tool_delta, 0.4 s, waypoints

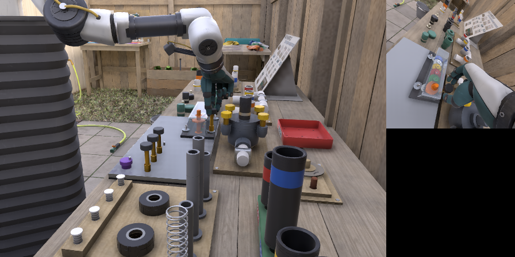R 54 232 835, 0 100 0, 37 0 93, 32, tips 15 23 124, 23 71 125, 6 70 125, -10 40 66, -22 39 60. Base. Camera 326, 0 33 94, 100 0 0

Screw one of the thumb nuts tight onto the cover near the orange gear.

R499503500499500466490t500506500i500495500m500496500r500500500l500500500 B500500500
